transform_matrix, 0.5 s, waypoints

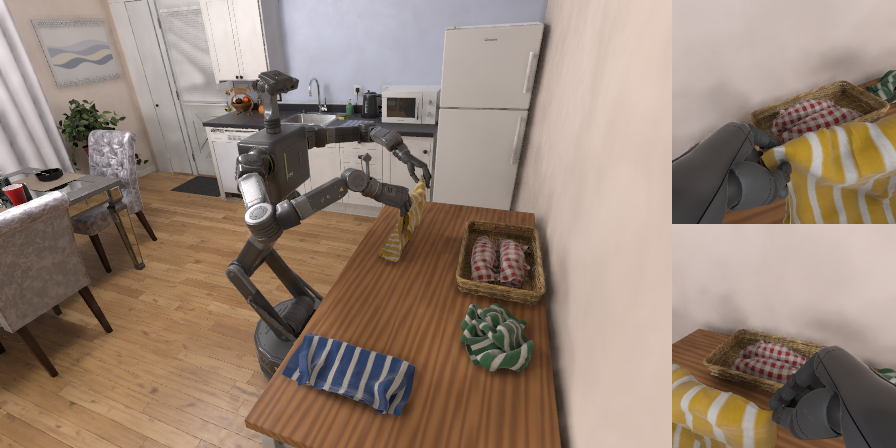R 570 -149 1121, 14 58 -80, 99 1 17, 0, tips 13 41 125, 22 49 125, 4 47 125, -13 47 121, -27 49 110. L 561 132 1078, 16 -42 -90, -98 0 -17, 0, tips 21 -62 116, 21 -91 128, 4 -44 124, -12 -70 121, -27 -71 110. Base. Camera 825 -1260 1674, -37 80 -48, 92 39 -6
right matrix: -0.107 0.985 0.135 0.570 0.816 0.009 0.578 -0.149 0.569 0.172 -0.804 1.121; gripper: 0.000; thumb: 0.013 0.041 0.125; index: 0.022 0.049 0.125; middle: 0.004 0.047 0.125; ring: -0.013 0.047 0.121; little: -0.027 0.049 0.110
left matrix: -0.072 -0.985 0.157 0.561 -0.909 0.000 -0.417 0.132 0.411 -0.173 -0.895 1.078; gripper: 0.000; thumb: 0.021 -0.062 0.116; index: 0.021 -0.091 0.128; middle: 0.004 -0.044 0.124; ring: -0.012 -0.070 0.121; little: -0.027 -0.071 0.110
base: 0.000 0.000 0.000

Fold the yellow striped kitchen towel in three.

right matrix: -0.105 0.985 0.137 0.607 0.816 0.006 0.578 -0.148 0.569 0.173 -0.804 1.086; thumb: 0.018 0.065 0.115; index: 0.020 0.036 0.120; middle: 0.004 0.041 0.123
left matrix: -0.072 -0.984 0.160 0.599 -0.908 -0.002 -0.418 0.132 0.412 -0.175 -0.894 1.044; thumb: 0.017 -0.063 0.116; middle: 0.004 -0.040 0.122; little: -0.027 -0.071 0.109
